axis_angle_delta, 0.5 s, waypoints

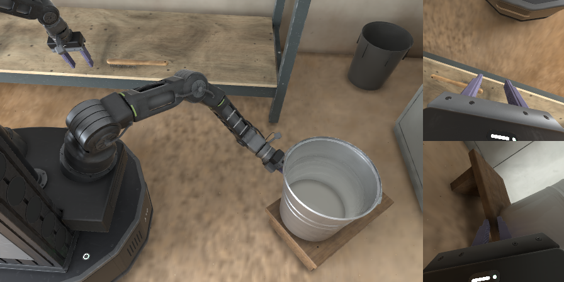R 177 -834 149, -48 -80 -37, -36 -21 91, 22. L 484 11 396, 24 -7 -97, -6 99 -9, 59. Camera -469 -527 1219, 60 3 -80, 6 -100 2

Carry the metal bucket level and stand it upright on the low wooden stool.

right position: -3.4 -2.3 0.3; rotation: -0.54 0.74 -0.40 2.4; gripper: 1.9
left position: 0.0 0.0 -0.1; rotation: 0.07 -0.16 0.98 0.1
